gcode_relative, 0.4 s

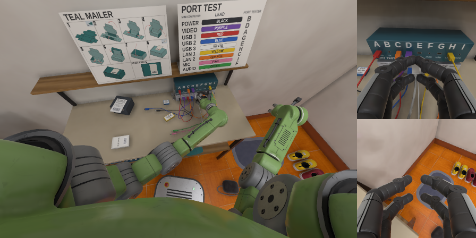R 570 -520 161, 59 -45 -67, -60 -80 0, 13, tips 18 -14 146, 18 15 146, -18 15 146, -18 -14 146. L 648 -67 157, 89 32 -34, 33 -94 0, 0, tips 18 2 146, 18 -6 148, -18 -10 147, -18 8 148. Base. Camera 101 7 732, 52 7 -85, 13 -99 0

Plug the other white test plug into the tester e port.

T1 G91 G1 X0.0 Y0.0 Z0.0 A0.0 B0.0 C0.0 S12.5
T2 G91 G1 X24.4 Y2.2 Z-21.1 A0.4 B0.1 C-0.2 S0.0
